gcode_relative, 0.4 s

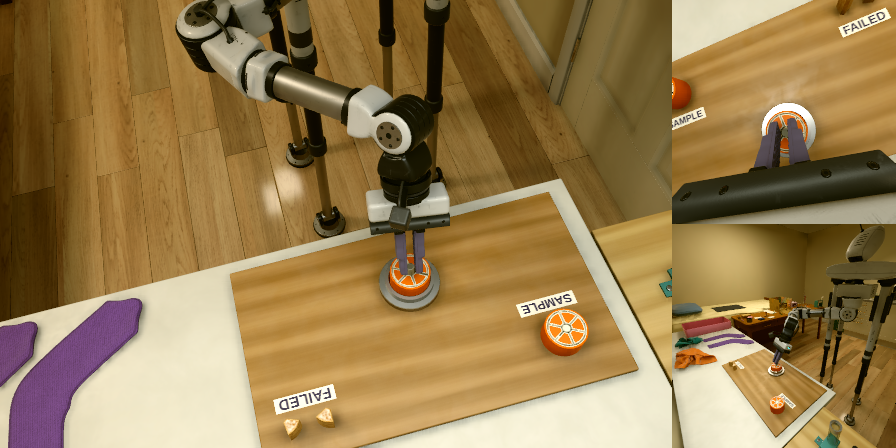R 737 -200 84, 43 -14 -89, -29 -96 1, 11. Camera 1145 -407 963, -50 13 -85, 37 92 -8

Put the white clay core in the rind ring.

G91 G1 X0.2 Y0.3 Z-10.4 A0.0 B0.0 C0.0 S10.2
